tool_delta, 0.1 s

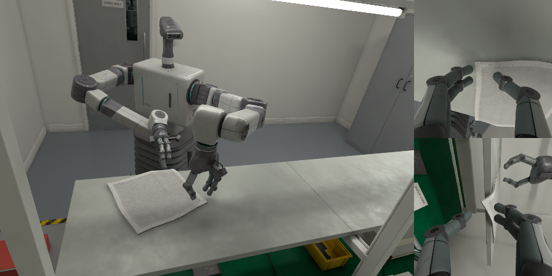R -99 554 802, 27 27 -92, 8 -96 -26, 40, tips 0 -29 146, 12 28 147, -12 28 147. L 36 511 598, 0 100 0, -80 0 -61, 35, tips 0 27 146, 12 -25 147, -12 -26 147. Camera 1700, 5 48 88, 99 -11 0

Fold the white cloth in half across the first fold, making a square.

R502501505500500500501t500500500i500500500m500500500 L500499502500500500501t500500500i500500500m500500500
